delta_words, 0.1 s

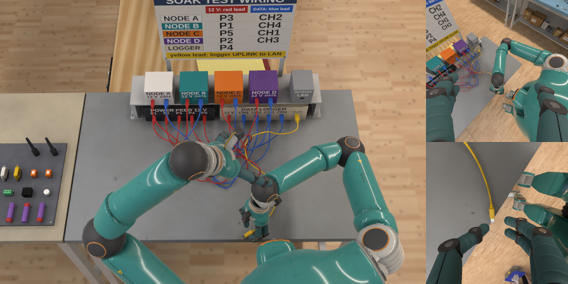R 88 1502 560, -12 99 -12, 54 -4 -84, 25, tips 0 -22 145, 12 21 147, -12 20 147. L 52 1019 544, 48 78 41, 65 0 -76, 126, tips 0 75 145, 12 -74 147, -12 -74 147. Base. Camera 2433, -2 86 50, 100 2 0

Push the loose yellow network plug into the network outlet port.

R down 5 away 2t500500500i500500500m500500500 L right 0 B500500500
